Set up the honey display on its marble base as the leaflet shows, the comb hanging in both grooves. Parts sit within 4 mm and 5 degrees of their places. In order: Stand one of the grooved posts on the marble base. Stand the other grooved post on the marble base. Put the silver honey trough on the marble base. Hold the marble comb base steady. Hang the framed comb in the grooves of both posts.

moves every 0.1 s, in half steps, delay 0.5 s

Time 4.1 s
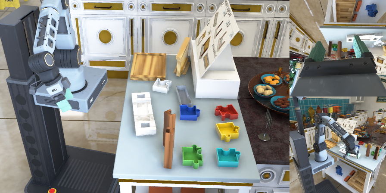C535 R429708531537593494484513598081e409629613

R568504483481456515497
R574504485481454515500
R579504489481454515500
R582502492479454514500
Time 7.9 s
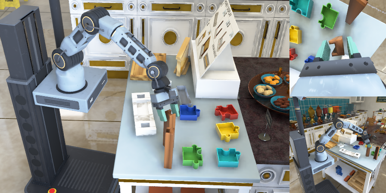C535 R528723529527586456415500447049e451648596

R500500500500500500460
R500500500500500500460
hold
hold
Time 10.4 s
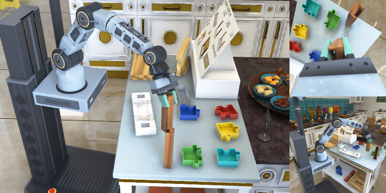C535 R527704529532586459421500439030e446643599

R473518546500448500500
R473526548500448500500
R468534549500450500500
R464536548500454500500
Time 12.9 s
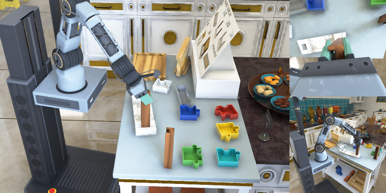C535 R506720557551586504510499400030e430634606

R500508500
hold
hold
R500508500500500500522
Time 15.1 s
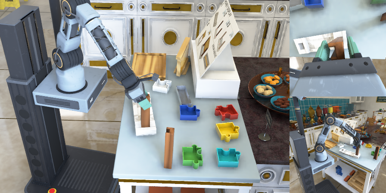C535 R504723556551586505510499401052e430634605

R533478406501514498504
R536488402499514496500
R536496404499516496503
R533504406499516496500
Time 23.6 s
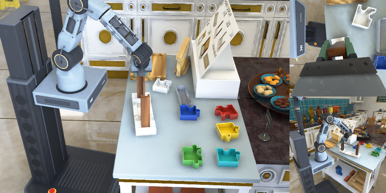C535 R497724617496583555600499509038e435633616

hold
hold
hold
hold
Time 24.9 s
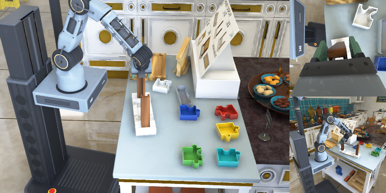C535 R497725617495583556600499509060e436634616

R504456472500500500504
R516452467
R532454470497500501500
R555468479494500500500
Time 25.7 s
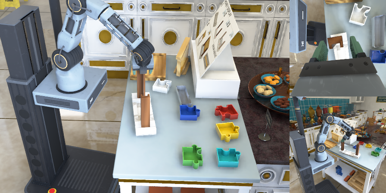C535 R500715610496583556600499509064e435633615

R585550524471500497505
R578566531466500496500
R573578535462500495500
R567584540460500494500
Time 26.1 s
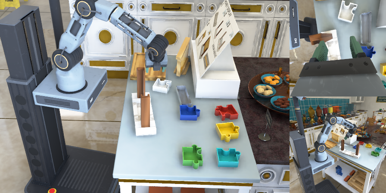C535 R516713609496587549600499509064e443637613

R562586538460500494503
R550574534464500495500
R540560527470500495500
R528542519480500496500
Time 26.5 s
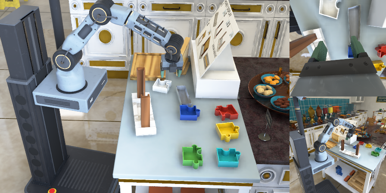C535 R534725615498596528600500510069e457645616

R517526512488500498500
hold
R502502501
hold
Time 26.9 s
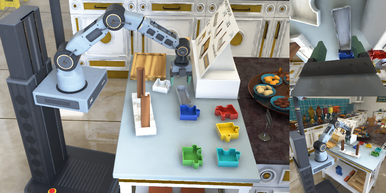C535 R547741623501600500599499510072e468655624

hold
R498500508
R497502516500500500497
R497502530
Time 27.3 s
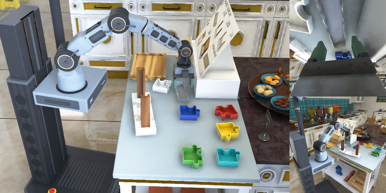C535 R550746625502600493599499510072e473660627

R496504541500502500500
R494504546
R494506546502500501497
R495514536
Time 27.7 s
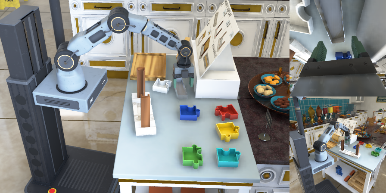C535 R550746626502600493599499510072e472660628

R497522524
R499530510
R499536502
R501536498
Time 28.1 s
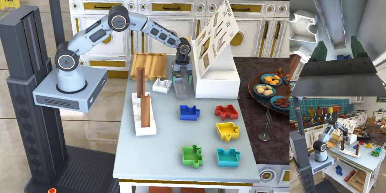C535 R548747635502600493600499509066e472660631

R501532496
R501524496
R501514498
R498506499
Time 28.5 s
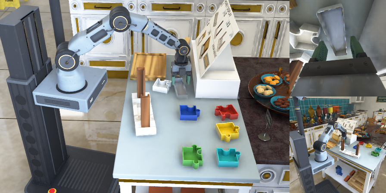C535 R548753639502600493600499509066e473661634

hold
R500500500
R500500500500500500460
R500500500500500500460
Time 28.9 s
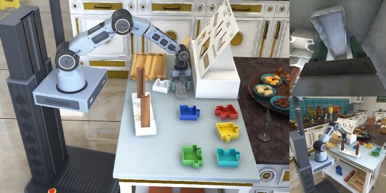C535 R548759639502600493600499509066e475665634

R500500500500500500460
hold
R500500500500500500460
R500498500500500500460
R500498500500500500490
R500498500500500500490
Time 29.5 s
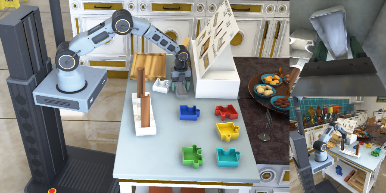C535 R548760639502600493600499509066e476665634

R500500500500500500490
hold
hold
hold
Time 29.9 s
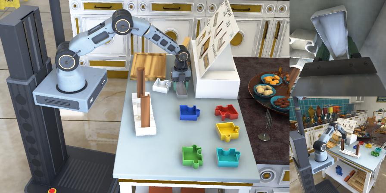C535 R548760639502600493600499509050e476665634

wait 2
R500498500500500500510
R500498500500500500507
hold
R500500500
R499500502
R500500508
R498500512
R498500512
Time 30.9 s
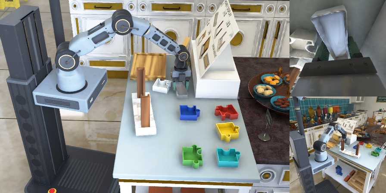C535 R548759639502600493600499509058e476665634

hold
hold
R500500500500500500460
R500500500500500500460
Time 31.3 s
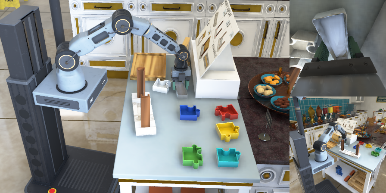C535 R548759640502600493600499509057e476665634

R500500500500500500460
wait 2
R500500500500500500460
R500500500500500500490
R500500500500500500490
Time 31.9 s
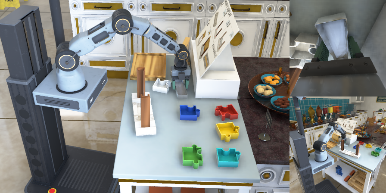C535 R548759641502600493600499509057e476665635

R500500500500500500490
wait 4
R500492500
R500484500
R500468500
R501454498
R499442491
R496440478
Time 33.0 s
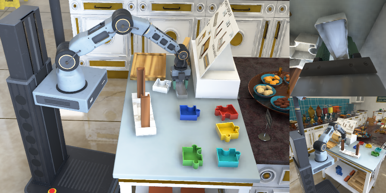C535 R548759641502600493600499509050e476665635

R494446458
R493452441
R489462421
R483470407
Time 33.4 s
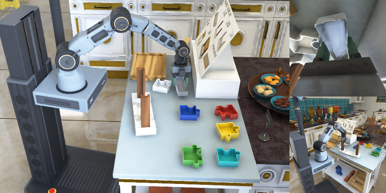C535 R548753641502600493600499509050e473662635

R475478404
R467484410
R456490417
R448496425
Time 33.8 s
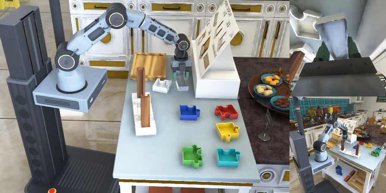C535 R547741633502600493600499509050e469656631

R438500437
R429504445
R418510454
R411516464
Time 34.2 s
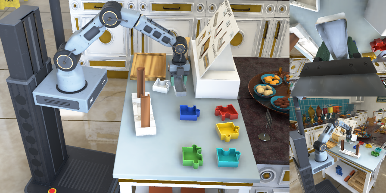C535 R540736610502600493600499510050e462649620

R408522472
R410526479
R425528485
R445528489
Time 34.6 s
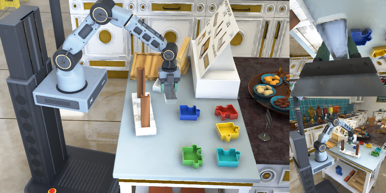C535 R528736597502600493600499510050e456644616

R466520494
R482512497
R492506500
hold
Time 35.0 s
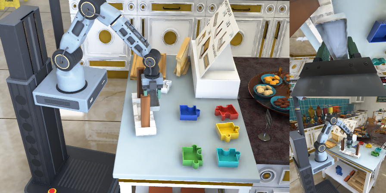C535 R508741590502600493600499510050e445638615

hold
hold
R503508499503500497500
R506516495506498494500
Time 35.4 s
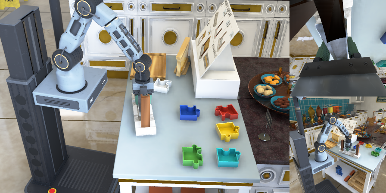C535 R500746589502600493600499510050e443637614

R506518495506498494500
R503518499506500495500
R500514500
R499508496
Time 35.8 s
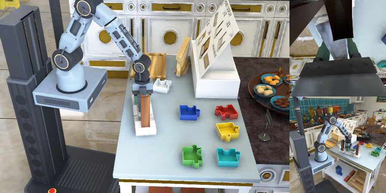C535 R500746589502600493600499510050e443637614

R499504496501500498500
R499506496499500496500
R499510497497500495500
R498512499496500492500
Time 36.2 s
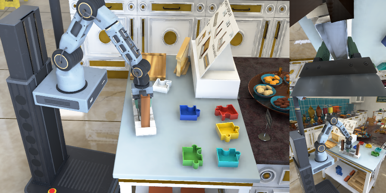C535 R500751588506600498599495510050e445638612

R500512500495500494500
R499508502495500496500
R495506503496500499500
R494504500
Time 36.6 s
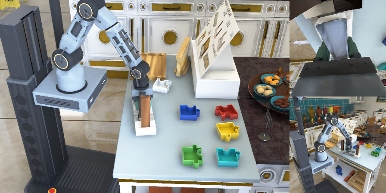C535 R500752587508600497599492510050e445639611

R496504501497502503500
R498506499497502510500
R500508500498500514500
R502510501500500515500
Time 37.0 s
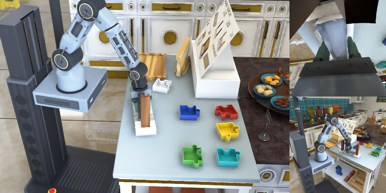C535 R500755588512599494599489510050e446639611

R502508501499500510500
hold
hold
R500506500497502501523
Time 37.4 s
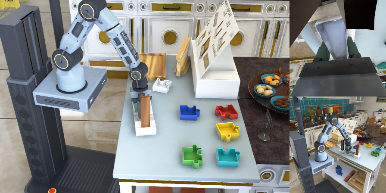C535 R500755588507599492599494511050e447639611

hold
hold
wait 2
R502504501498500499500
hold
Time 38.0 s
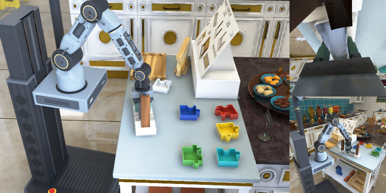C535 R500756588502600493599499510050e449641611

hold
hold
hold
R502496501
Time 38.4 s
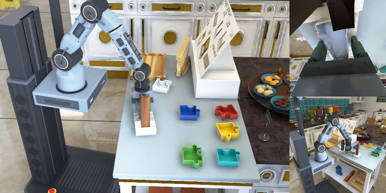C535 R500756588502600492599499510073e449641611

R502484501500500500503
R503462503
R507444504500502500500
R521426506498506499500
R533416508498508499500
R543414509500514500500
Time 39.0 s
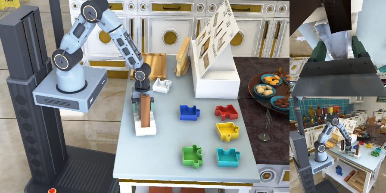C535 R500756588501600492599499510073e449641611

R551418512499520502500
R551428518497526501500
R549438525496530501500
R543452530496534501500
